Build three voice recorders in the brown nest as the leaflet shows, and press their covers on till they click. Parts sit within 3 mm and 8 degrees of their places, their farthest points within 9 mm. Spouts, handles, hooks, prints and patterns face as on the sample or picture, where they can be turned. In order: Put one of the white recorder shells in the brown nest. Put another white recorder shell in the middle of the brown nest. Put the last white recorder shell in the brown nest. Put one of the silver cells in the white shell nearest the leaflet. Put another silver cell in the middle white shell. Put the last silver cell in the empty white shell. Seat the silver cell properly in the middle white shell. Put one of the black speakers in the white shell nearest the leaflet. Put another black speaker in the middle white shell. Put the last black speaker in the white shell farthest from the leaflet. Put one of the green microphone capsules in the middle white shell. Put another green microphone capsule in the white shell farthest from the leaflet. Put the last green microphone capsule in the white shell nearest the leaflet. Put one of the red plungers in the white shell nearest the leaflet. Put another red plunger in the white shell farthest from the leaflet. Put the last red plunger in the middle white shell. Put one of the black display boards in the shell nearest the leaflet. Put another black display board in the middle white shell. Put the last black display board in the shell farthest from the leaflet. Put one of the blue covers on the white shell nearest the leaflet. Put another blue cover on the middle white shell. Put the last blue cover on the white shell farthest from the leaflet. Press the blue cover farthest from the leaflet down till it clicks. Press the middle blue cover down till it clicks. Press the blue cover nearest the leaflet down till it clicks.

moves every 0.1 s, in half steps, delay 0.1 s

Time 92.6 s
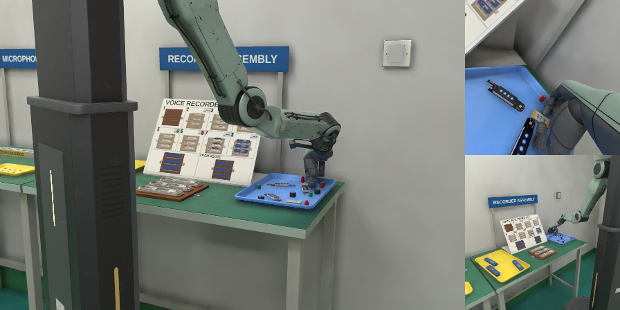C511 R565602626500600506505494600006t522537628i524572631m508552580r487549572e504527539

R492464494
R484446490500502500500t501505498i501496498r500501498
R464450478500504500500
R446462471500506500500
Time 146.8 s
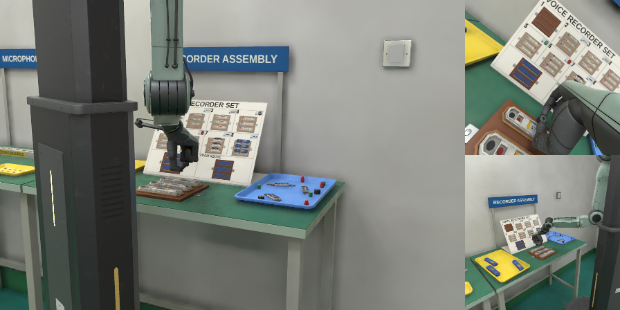C511 R453589626503600503542496591006t523538628i525572631m508553580r487550572e461518512

R456528515
R482520506
R496510502
hold
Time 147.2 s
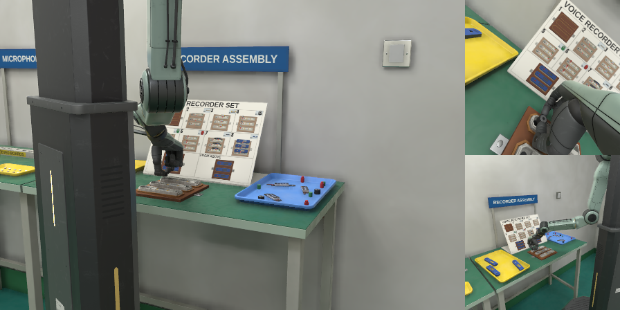C511 R443594629502600503541497591006t523538628i525572631m508553580r487550572e458517519

hold
hold
R500502500
hold
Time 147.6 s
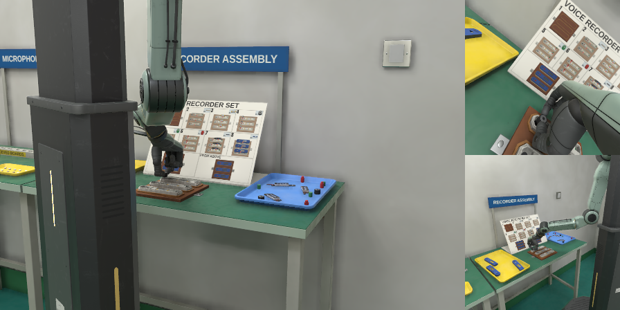C511 R443595630502600503541497591006t523538628i525572631m508553580r487550572e458517519

hold
R500502500
R500506500498500500500
R500508500
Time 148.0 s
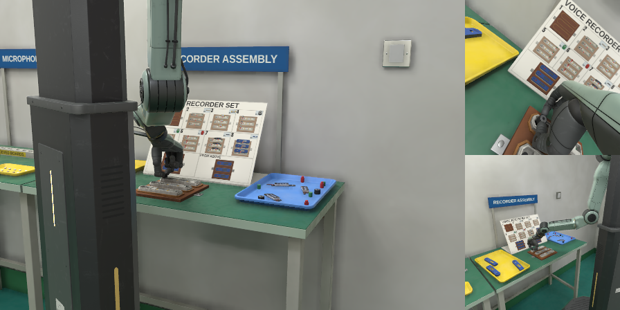C511 R442595630502600503541497591006t523538628i525572631m508553580r487550572e458517519

R500508500
hold
hold
R500500500
hold
